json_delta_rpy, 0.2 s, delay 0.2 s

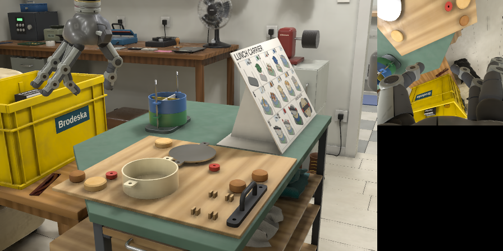R 787 275 206, 12 -3 -99, 41 91 2, 63, tips 0 -50 176, 30 119 162, 0 36 178, -30 122 160. Base. Camera 59 1044 415, 48 -83 -30, -87 -50 -2

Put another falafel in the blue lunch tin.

{"arm": {"position": {"x": -18.1, "y": 40.8, "z": -36.7}, "rotation": {"roll": -0.1, "pitch": -1.0, "yaw": 2.7}, "grip": 0.31, "thumb": {"thumb_x": 0.0, "thumb_y": -3.2, "thumb_z": 0.0}, "index": {"index_x": 0.0, "index_y": -1.5, "index_z": 1.6}, "middle": {"middle_x": 0.0, "middle_y": -4.4, "middle_z": -1.0}, "ring": {"ring_x": 0.0, "ring_y": -2.0, "ring_z": 1.8}}}
